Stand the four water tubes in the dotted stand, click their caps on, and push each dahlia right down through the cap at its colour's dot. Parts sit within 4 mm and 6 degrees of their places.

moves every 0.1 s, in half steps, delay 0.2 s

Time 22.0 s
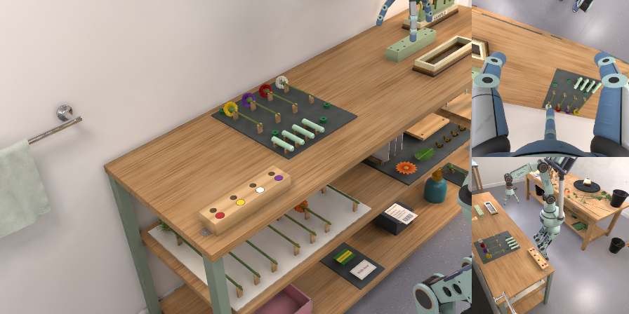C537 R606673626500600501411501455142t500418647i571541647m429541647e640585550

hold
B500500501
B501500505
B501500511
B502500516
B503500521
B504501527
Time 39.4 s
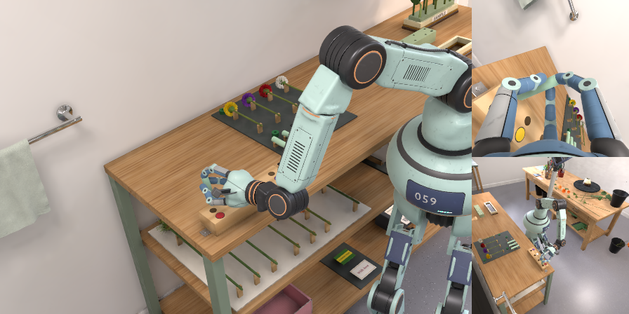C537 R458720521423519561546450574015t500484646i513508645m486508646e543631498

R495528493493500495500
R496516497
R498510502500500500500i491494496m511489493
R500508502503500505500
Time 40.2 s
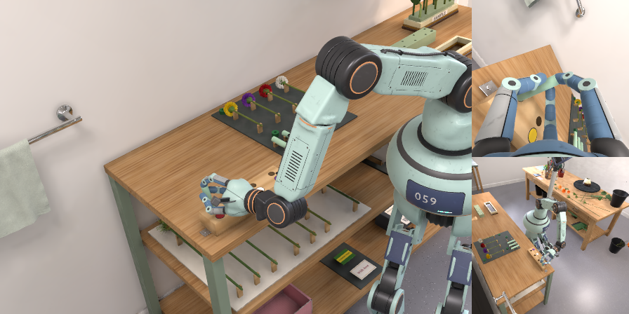C537 R457727520423519560546452574015t500484646i513508646m486508646e541637496

R507528493510500512500
R505524497507500507500
R502514498
hold
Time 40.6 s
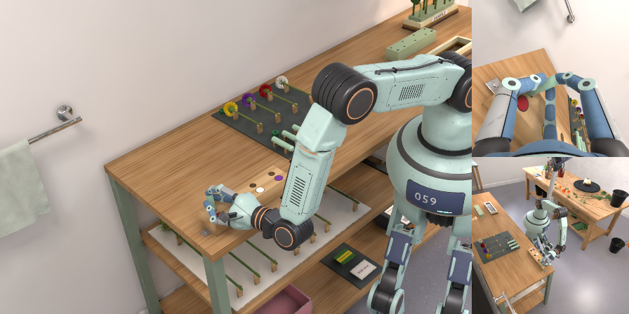C537 R459732518422506562551450570015t500484646i513507646m486508646e538649492

Rt499511495i493494496
hold
Rt499509497i494496497m509491495
R500498500t500503499i498499499m503497499
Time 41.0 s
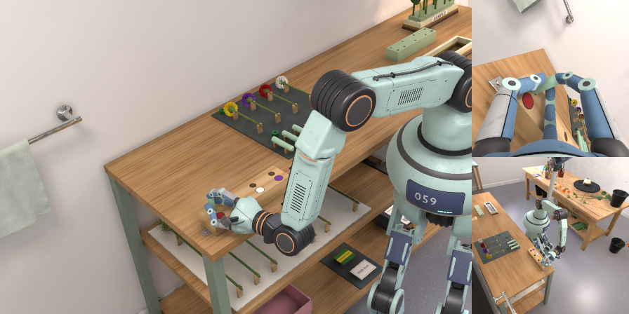C537 R460734518421503562552450569015t500484646i513507646m486508646e538651491

R500496500t500499500i501501500m499501500
R502496500t500497499i503502500m497502500
R505494497t500495499i504503500m496502499
R510484491t500492500i509505500m492504500
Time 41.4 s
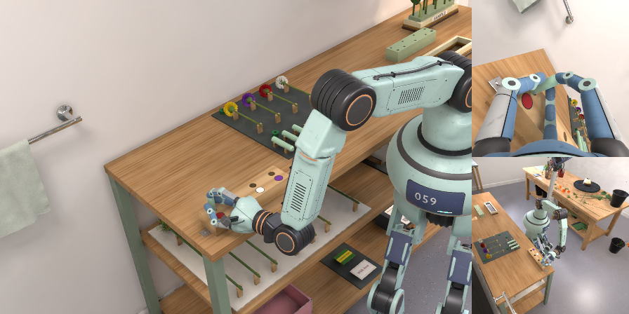C537 R460734518421503562552450569018t500482647i514508646m484509646e538651492

R518472487m495503500
R527452486499494496500i505503501m497502501
R533440497496490489500t500499500
R541456533492488476500
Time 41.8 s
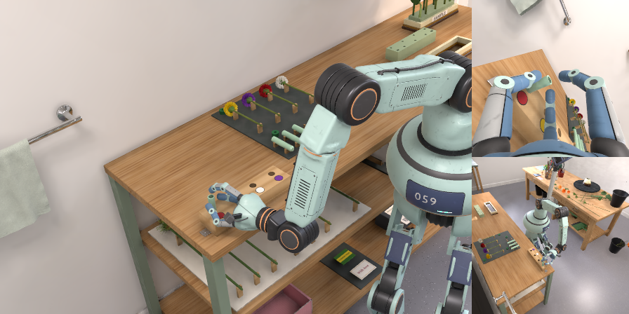C537 R463729516421504561551450570034t500474647i522513646m478512646e540647491

R547482571486486463500
R550498589481486456500
R552504592477490456500
R555508596473494455500
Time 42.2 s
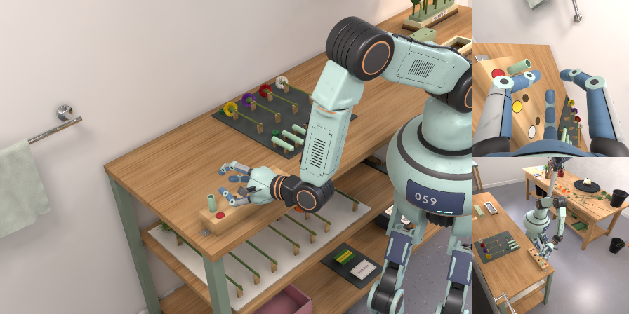C537 R472722525418525551533447578036t500474647i523513647m478513647e547626498

R557510599471496457500
R558510603470500459500
R556510603472504461500
R556510601472508461500
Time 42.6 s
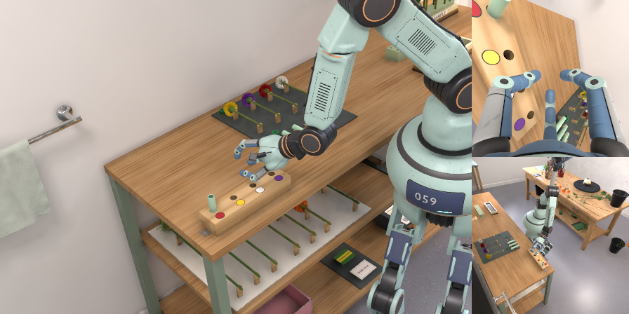C537 R482725543427555541514454587036t500474647i523513647m478513647e554607517

R556512603472512463500
R553512598471520467500
R549512593468528470500
R546512589468532474500
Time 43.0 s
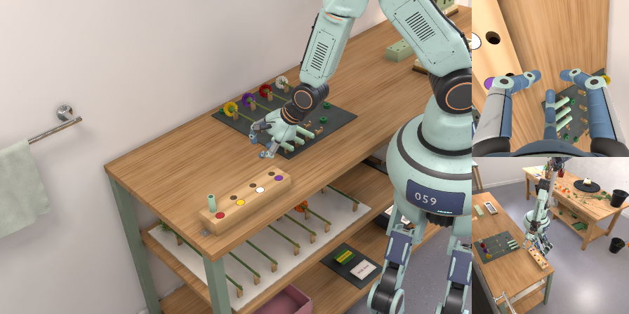C537 R494728566448580530507469595036t500474647i523513647m478513647e561598535

R548514589467532476500
R551516594467528476500
R555516598470520473500
R554514600475510467500
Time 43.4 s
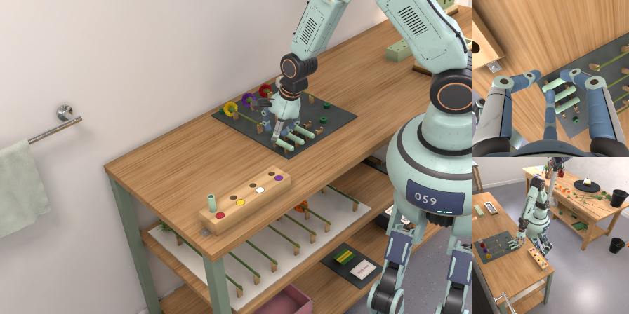C537 R506731588474595516526491596036t500474647i523513647m478513647e562597549

R553516598477502466500
R546520587484502473500
R537524569493504483500
R524526540497504491500
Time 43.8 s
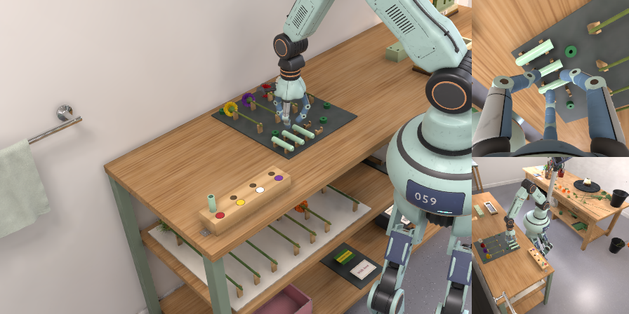C537 R518734610497600499532502595036t500474647i523513647m478513647e559604568

R510526516
R501516504
hold
hold
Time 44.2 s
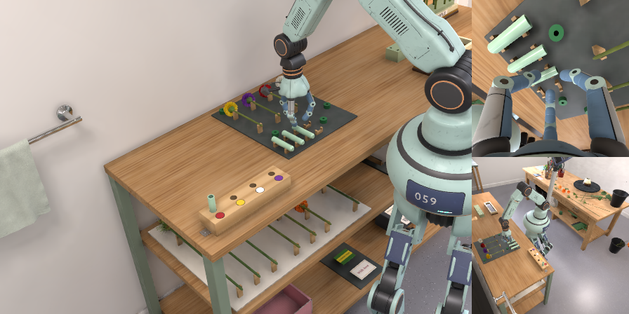C537 R523739617503600496534502594036t500474647i523513647m478513647e557610577

hold
hold
R500512498500502500500
R500522498
R500526498
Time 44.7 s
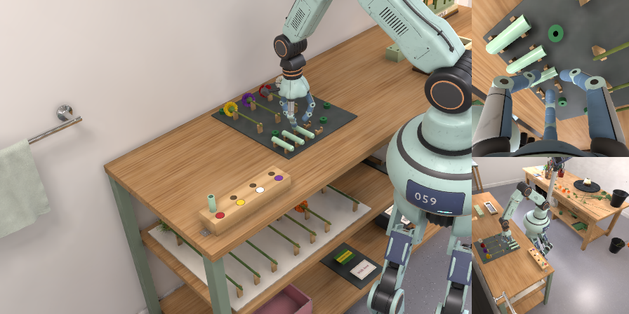C537 R523740617503600497534502594036t500474647i523513647m478513647e557610577

R503524496
R505522495
R505518493
R505512495
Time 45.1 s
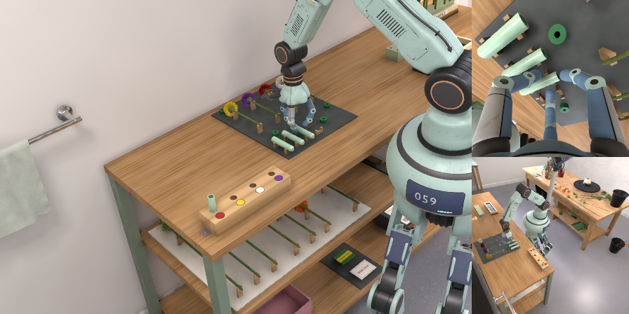C537 R523745617503600497535502594036t500474647i523513647m478513647e555613579

R502504498
hold
hold
Rt500505500i495497500m504497500
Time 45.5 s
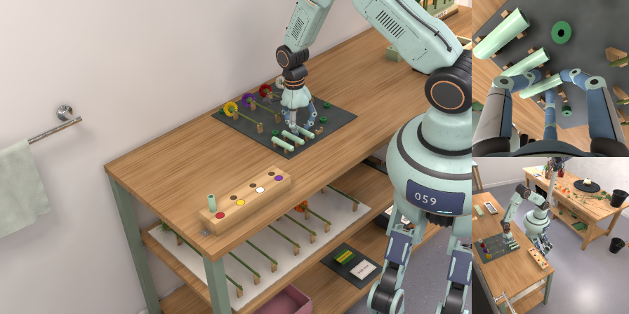C537 R524747616503600497535502594036t500474647i523513647m478513647e554614579

hold
Rt500505500i495497500m505497500
Rt500505500i495497500m505498500
Rt500505500i495497500m505498500
Rt500505500i495497500m505497500
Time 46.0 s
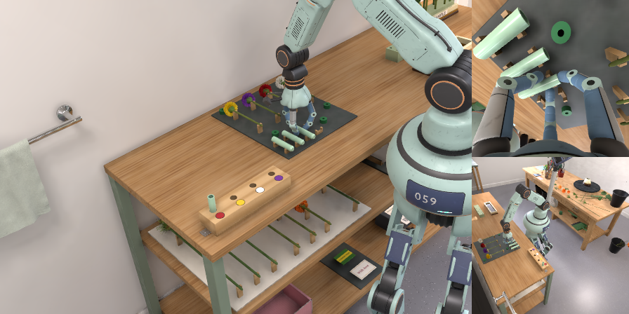C537 R524747616503600497535502594026t500479647i518511647m482510647e554614579

Rt500501500i498499499m501499499
Rt500504497i493496496m506496496
Rt500508495i489493493m511493493
Rt500511494i487492492m514492492
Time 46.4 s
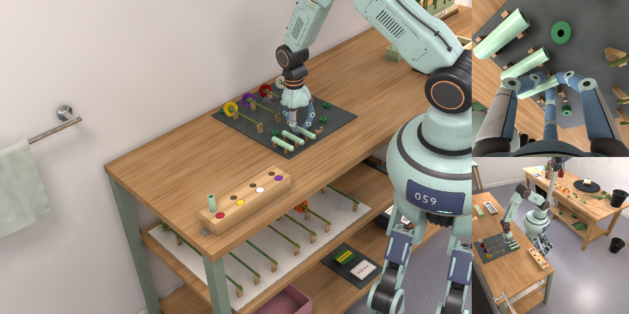C537 R524747616503600497535502594019t500482647i515509648m485509648e554614579

R500490500i489493494
R498474500t500510496
R494454489503500505500i490494495m512491494
R484438473510502514500i491496496
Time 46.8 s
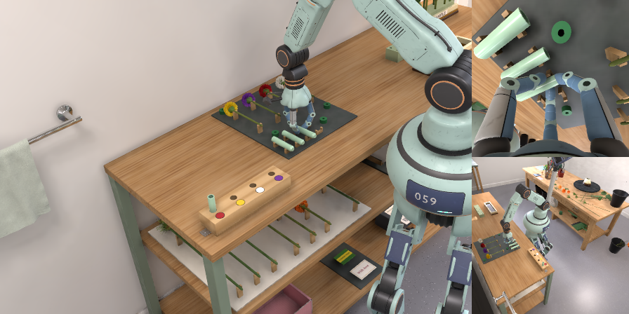C537 R524746616503600497535502594015t500484645i512507645m487509646e555613579

R470436448516502523500
R456444424525504531500m510489493
R450456413531498534500
R450464413534484530500
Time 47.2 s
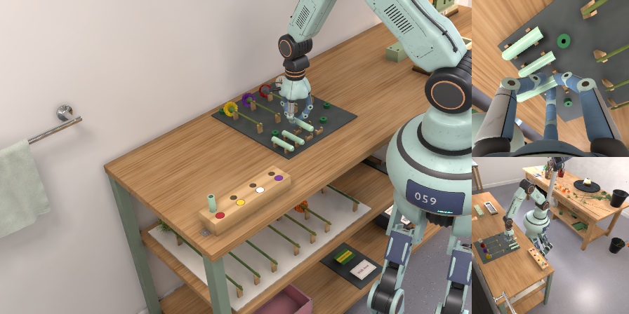C537 R520734610493600503535499594014t500484646i511506645m487509646e561603569

R451470417534474526500
R449474419535468524500
R447476416535470524500
R440474407534476530500t500511495i492496496m510488493
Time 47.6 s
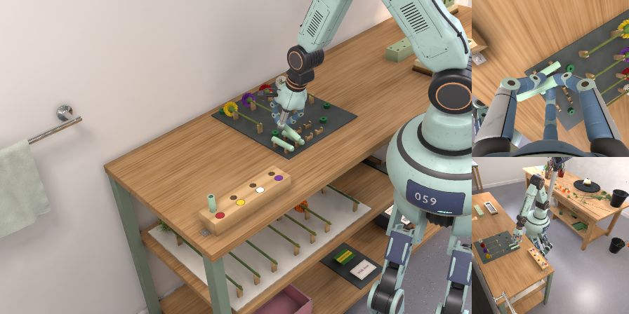C537 R509726592469592524528484595014t500484646i511506645m487508646e566595549

R437478402531484534500
R436482398528492537500
R434486398530498537500
R433490400532502538500
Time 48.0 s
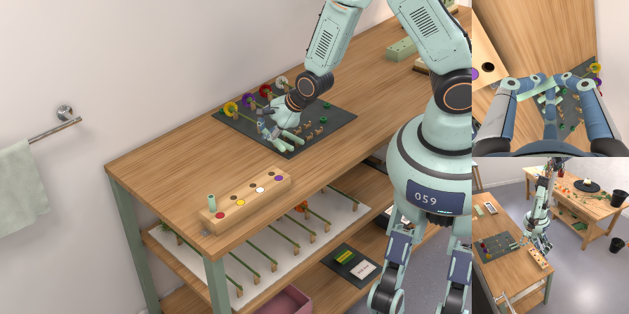C537 R498721575449578536517468593014t500484646i511506645m487508646e565595535

R435496400532504540500
R437500402532508540500
R442504409526508537500i493497496m510488492
R450510421517506529500
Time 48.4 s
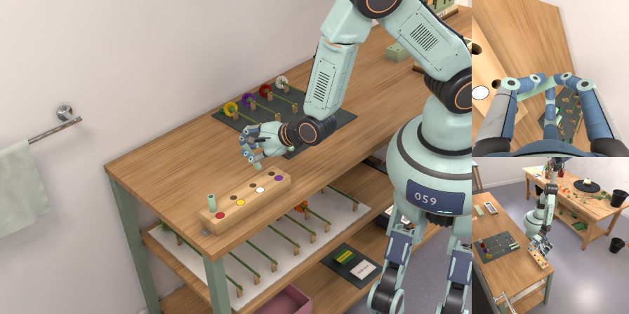C537 R482718550429547552530453583014t500484646i511506645m486508646e555606517

R463514443509502518500
R479520468503498509500i494497497
R490518488
R496510497
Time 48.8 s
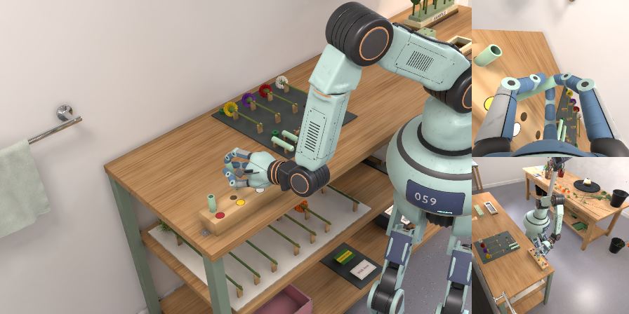C537 R472719534424524561544450575014t500484646i510506645m486508646e547622502

R498502500
Ri495498498m510487493
hold
hold
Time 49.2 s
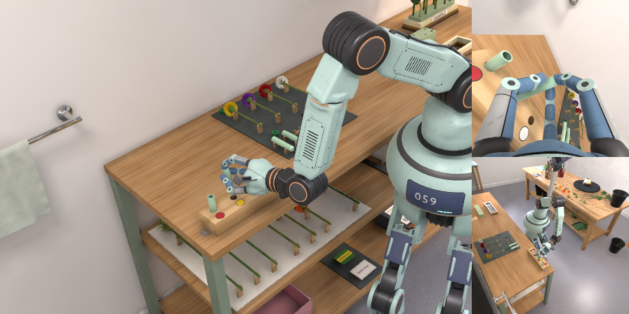C537 R470721531423522560544451575014t500484646i510506645m486508646e545625501

R498510500502500500500
R498520500
R500520500t499511495i497497498
R500514500502500500500
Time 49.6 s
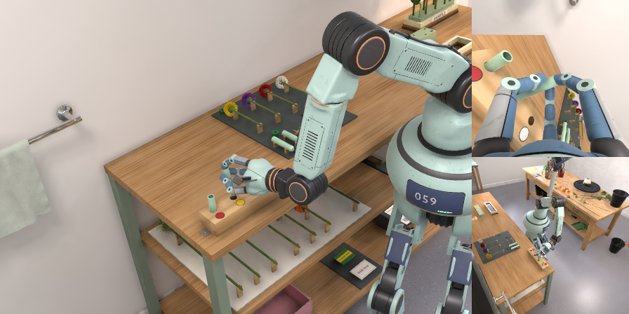C537 R470722531423522560544450575014t500484646i510507645m486507646e545626501

R500508502
R500508502504500503500
R503512496509500510500
R510518491513500516500
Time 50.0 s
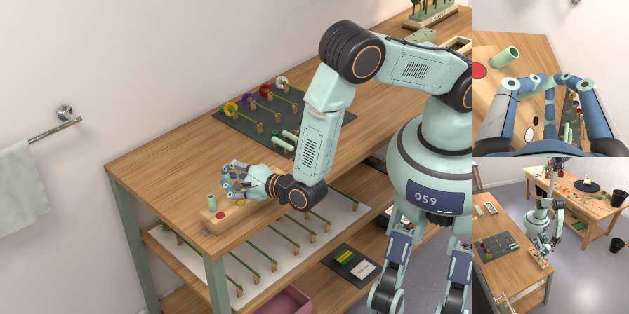C537 R470725531423521560544449574014t500483646i511506645m486507646e543629500

R512526490513500518500
R512530492513500516500
R507528495510500512500
R505524497507500507500
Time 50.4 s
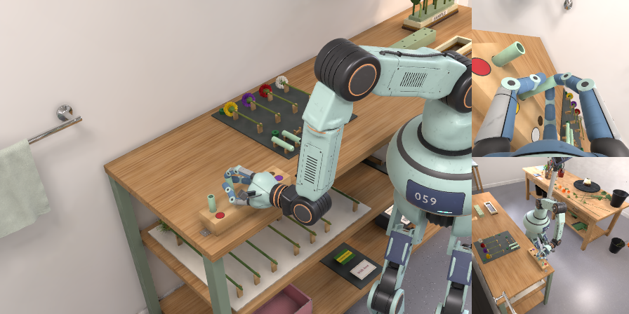C537 R471728530422511561548449571014t500483646i511506645m486507646e540638496

R502514498t499511494i498498499m511488492
hold
R500500500
hold
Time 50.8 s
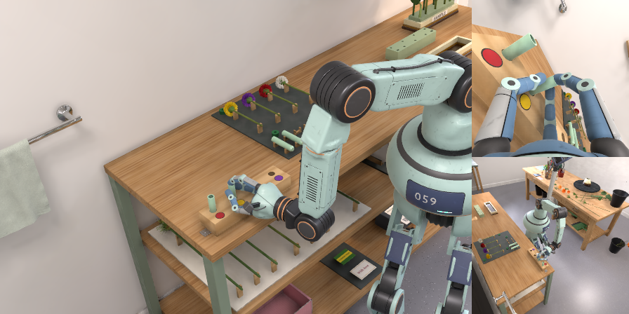C537 R473733529421501562553448567014t500483646i511506645m486507646e538647494

Rt499509496m509491494
R500498500t500503499i499499500m503497499
R500496500t500499500i501501500m499500500
R500496498t500497500i503502500m497501500
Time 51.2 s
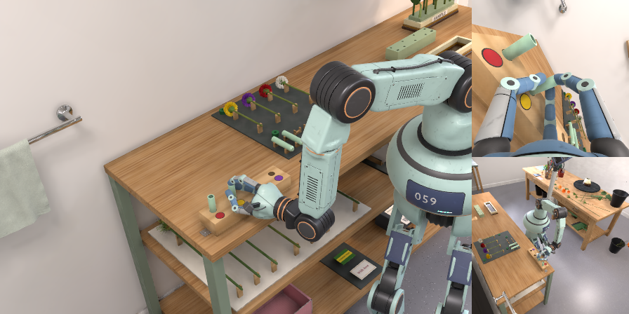C537 R473733529421501562553448567014t500483646i511506645m486508646e538647494

R503494496t500495500i505503500m495502500
R512484492t500491500i511506500m492504500
R518470487498498500500t500494500i509505501m494504500
R526452488495494493500
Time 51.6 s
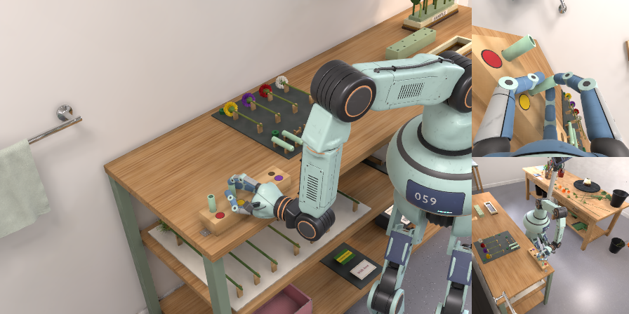C537 R473732529421501562553448567020t500480646i513508646m483509646e538646493

R531440497490490486500
R534456528482490475500
R535482560474492463500
R534500577468494458500
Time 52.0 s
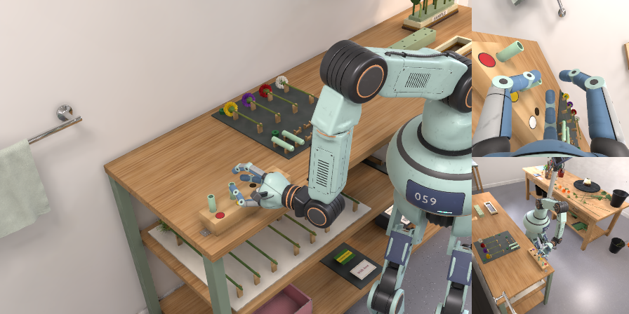C537 R478723527419507558547448572035t500474646i522513646m477513646e544633494

R534506579466496460500
R535508583466500462500
R536510587466502460500
R538514591464504460500
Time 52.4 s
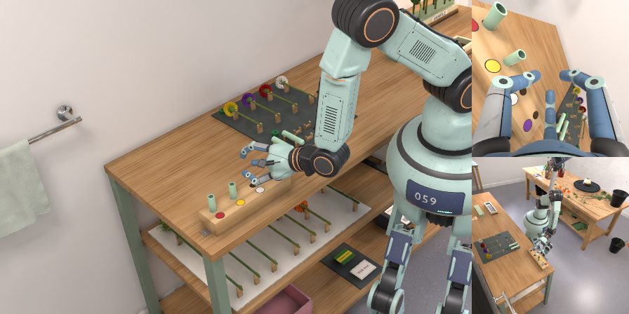C537 R485723541423541548528454584036t500474646i522513646m477513646e552612510

R539514594464506460500
R539514596466510462500
R537514593465514464500
R533512584467522468500
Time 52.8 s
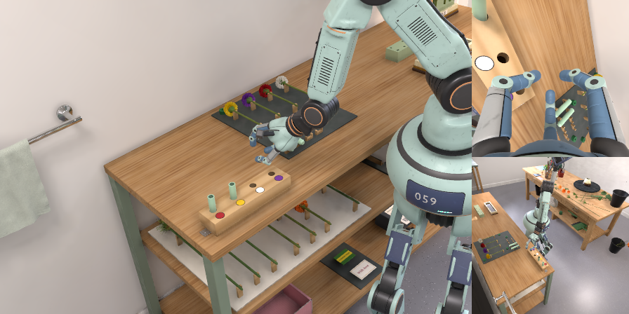C537 R494726561441573536519469593036t500474646i522513646m477513646e560599530

R531512582466528470500
R531514580464526472500
R535516585464522470500
R536518591467510464500
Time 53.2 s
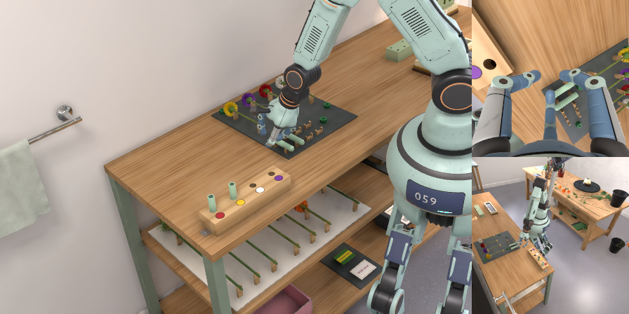C537 R501729580466591522527487595036t500474646i522513646m477513646e562597545

R535520593474498461500
R533524583481496468500
R529526568489500478500
R519528544496502487500
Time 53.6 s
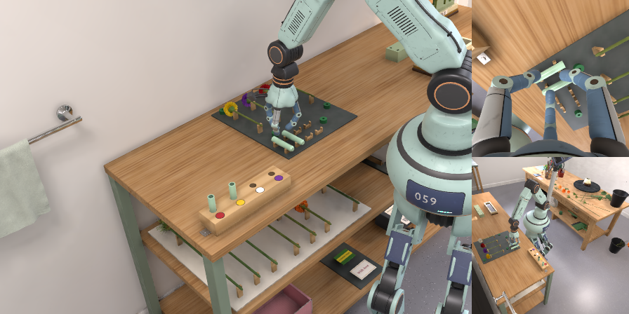C537 R509733600492600502534501594036t500474646i522513646m477513646e557604563

R509526520
R501516504
R500506500500500500500
hold
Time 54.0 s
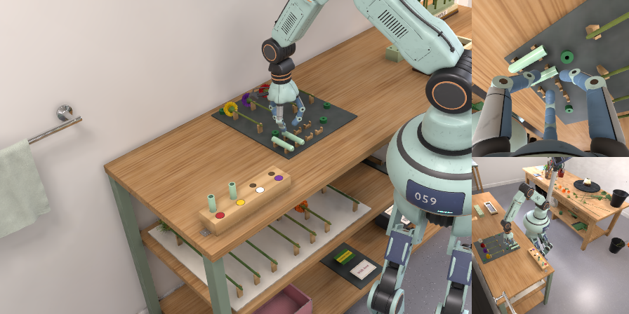C537 R514739610503600497535502594036t500474646i522513646m477513646e553611572

hold
hold
R500510498
R500522498
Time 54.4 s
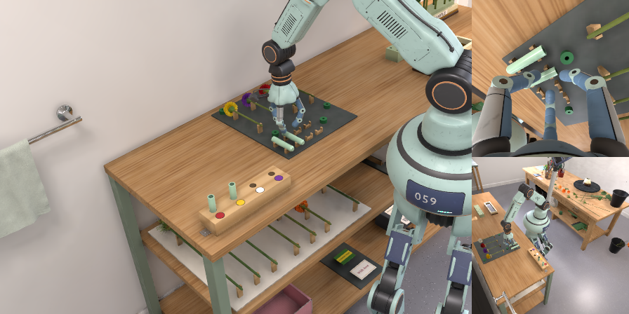C537 R514740610503600497535502594036t500474646i522513646m477513646e553611573

R500526498
R502526498
R505522495
R505518493
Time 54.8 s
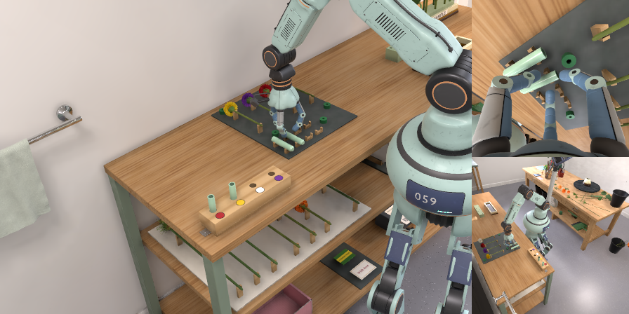C537 R514744610503600497535502594036t500474646i522513646m477513646e552613574

R505510495
hold
hold
R500500500
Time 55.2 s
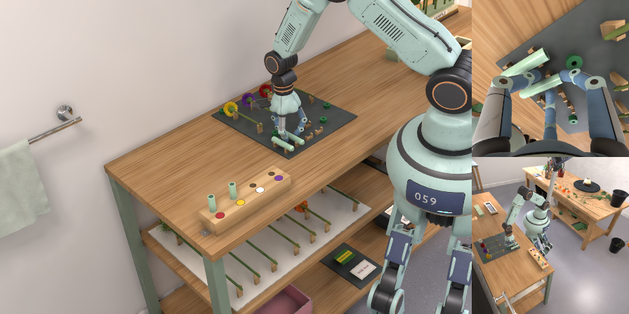C537 R515747609503600497534502594036t500474646i522513646m477513646e550615574

Rt500504500i496498500m504498500
hold
Rt500504500i496498500
Rt500504500i496497500m504498500
Rt500504500i496497500
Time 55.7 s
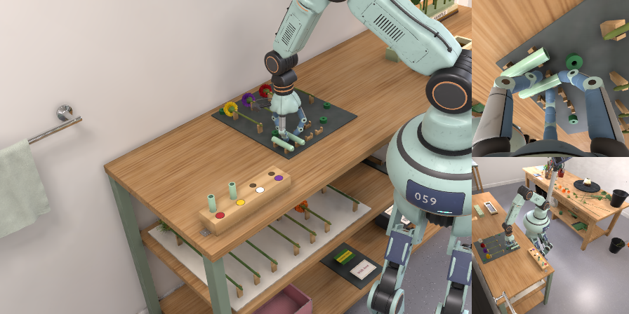C537 R515747609503600497534502594029t500477646i519511647m480511646e550615574

Rt500504500i496497500m504498500
Rt500504500i495498500m504498500
Rt500504500i495498500m504498500
Rt500499500i498499499m500499500
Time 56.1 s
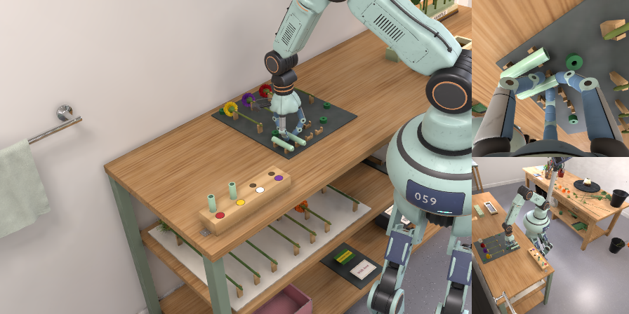C537 R515747609503600497534502594020t500482646i515509647m484510646e550615574

Rt500504498i494496496m505496497
Rt500508496i489493493m511494494
Rt500511495i488493493m514493492
R500498500i490494494
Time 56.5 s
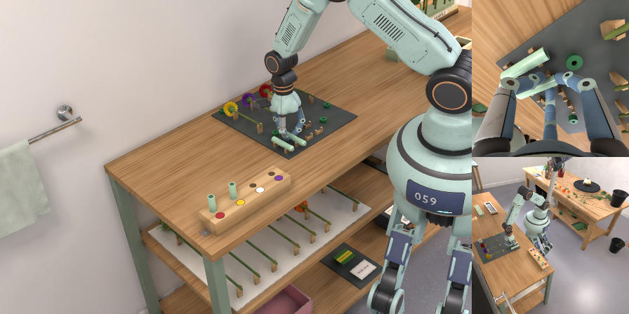C537 R515747609503600497534502594017t500482646i512507646m485508646e550615574

R500482500m511492494
R498462498502500502500
R495444483508504512500
R487434467514508523500
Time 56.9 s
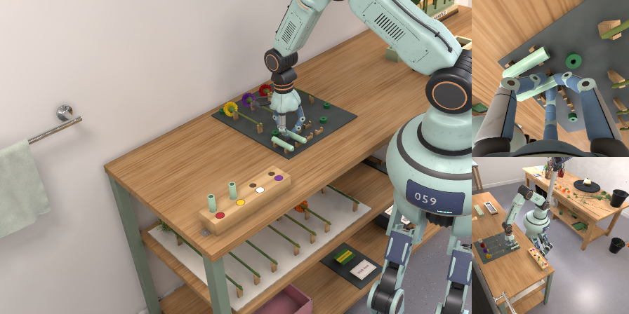C537 R515744609503600497534502594014t500484646i512506645m487509645e551614574

R478440448523510532500
R473452433530506537500
R469460428535492534500
R471466430538480529500
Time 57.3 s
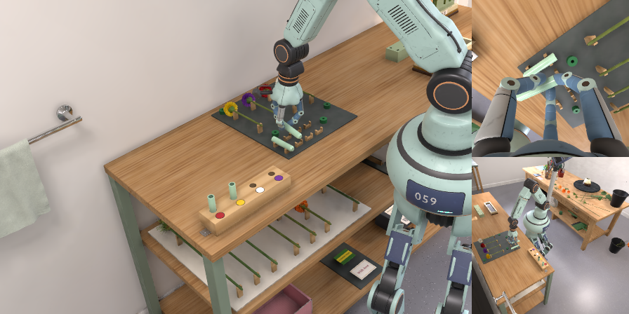C537 R511732600484598510540497592014t500484646i512506645m486509645e559602563

R467470428540476529500
R464470421538478531500i491495495m510491493
R459474414535484534500
R458478410536492538500
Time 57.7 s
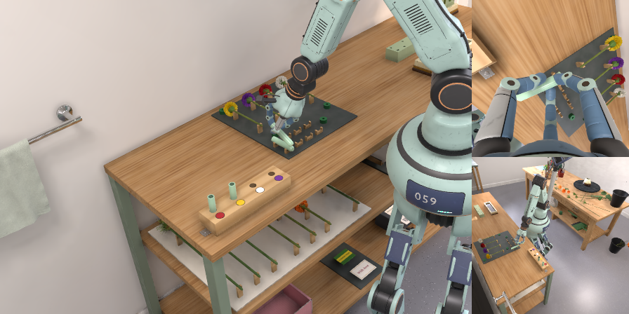C537 R504724585458585532530479593014t500484646i512506645m486509645e566595545

R456482410538496539500
R456486412540498537500
R456492414540500537500
R459498418541500535500t500510495m510490494
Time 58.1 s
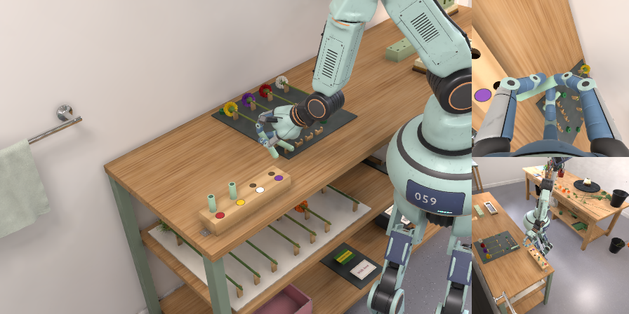C537 R494719565436559549532463587014t500484646i511506645m486508645e562598530

R462506425534500530500
R465512431524498524500
R475518453514498514500
R487522478
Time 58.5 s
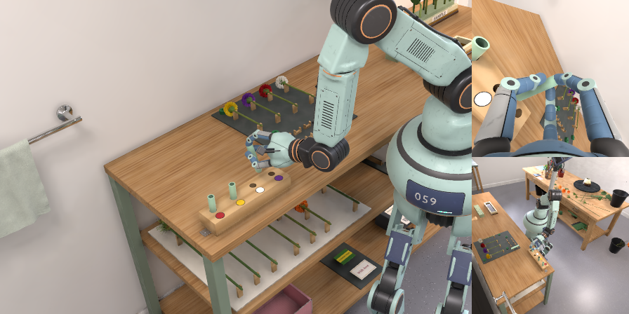C537 R486718547425528560543451576014t500484646i511506645m486508645e550613511

R495516493500498502500
Ri492494496
R500502500500498500500
hold
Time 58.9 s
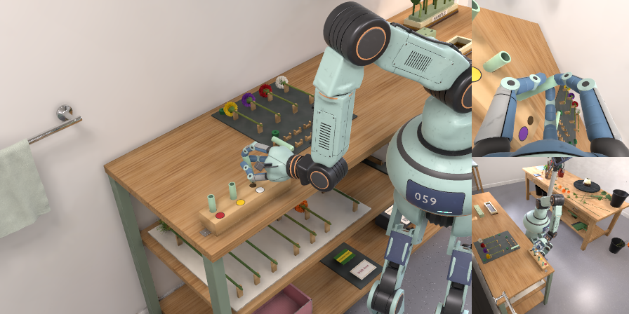C537 R484721543423522560544451575014t500484646i511506645m486508645e546621504

hold
hold
R500512500
R498522500498500502500
R498522500
